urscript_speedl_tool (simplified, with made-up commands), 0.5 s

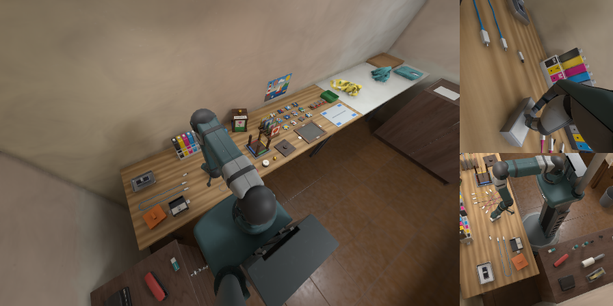R -142 970 495, 18 95 24, -80 0 61, 3, tips 15 32 124, 16 57 125, 6 44 71. Base. Camera 1016, 0 83 55, 100 0 0

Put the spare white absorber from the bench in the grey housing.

speedl(in_tool([0.003, -0.001, 0.000, -0.22, -0.49, -0.46]), a=5)
rq_move(255)
set_thumb([0.000, 0.000, 0.000])
set_index([0.000, 0.000, 0.000])
set_middle([0.000, 0.000, 0.000])
set_base([0.000, 0.000, 0.000])
